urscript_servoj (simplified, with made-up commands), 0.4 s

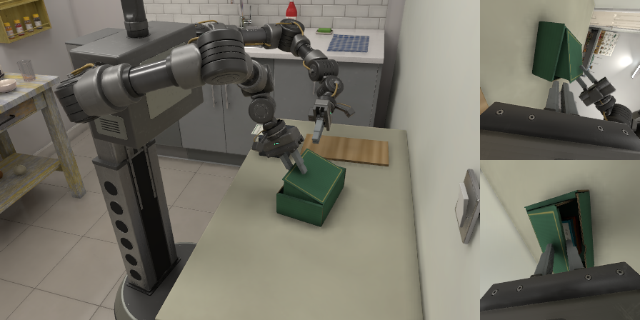R joints 109 -11 -119 102 -68 -17 115, 537 21 108, 54 -2 -84, -84 4 -54, 24. L joints 82 57 -103 100 -22 33 -33, 532 202 119, 7 -89 -46, -1 -46 89, 6. Torso joints 751. Base. Camera 837 -858 734, -41 74 -53, 89 46 -5
right: servoj([1.9056, -0.1932, -2.0724, 1.7781, -1.1894, -0.3049, 2.0069])
right: rq_move(199)
left: servoj([1.4396, 0.9977, -1.7911, 1.7401, -0.3763, 0.5825, -0.5782])
left: rq_move(241)
set_torso([0.751])
set_base([0.000, 0.000, 0.0000])

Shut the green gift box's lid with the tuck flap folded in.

right: servoj([1.8953, -0.1790, -2.0605, 1.7713, -1.1787, -0.2648, 1.9814])
right: rq_move(129)
left: servoj([1.4395, 0.9966, -1.7912, 1.7383, -0.3764, 0.5832, -0.5780])
left: rq_move(236)
set_base([0.000, 0.000, 0.0001])
